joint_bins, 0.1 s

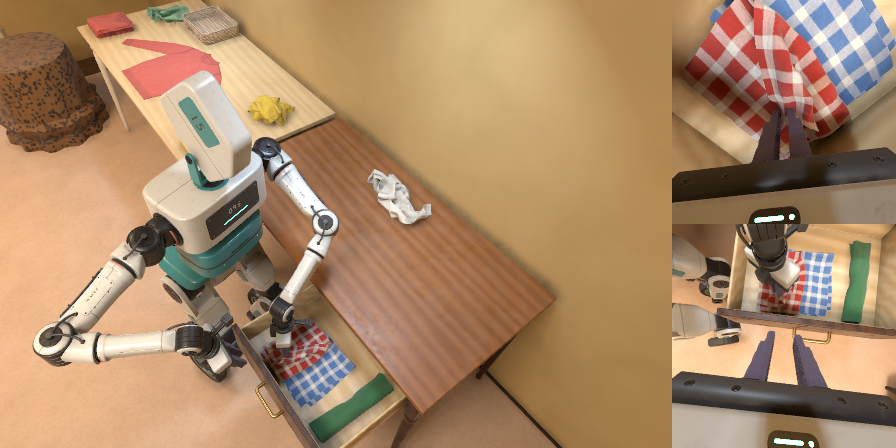R joints 76 82 -78 126 -82 71 -30, 371 -261 873, 10 35 -93, 95 -30 -1, 30. L joints 71 -5 -113 74 -108 61 128, 389 -89 631, 6 -6 -100, 64 -76 9, 12. Torso joints 304. Base. Camera 876 -538 2118, -36 53 -77, 80 60 3

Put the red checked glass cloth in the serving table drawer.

128 128 128 128 128 128 128 60 128 128 128 128 128 128 128 12 128 128 128 128
